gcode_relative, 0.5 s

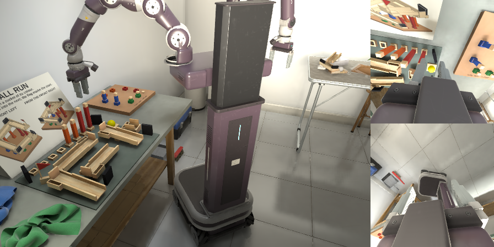R 88 -434 221, 0 0 -100, -93 -36 0, 94. L 204 619 181, 1 1 -100, 71 -70 0, 34. Base. Camera -1008 606 690, 79 -33 -52, -39 -92 0

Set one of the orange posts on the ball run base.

T1 G91 G1 X-0.3 Y0.2 Z0.1
T2 G91 G1 X-92.9 Y52.0 Z-4.2
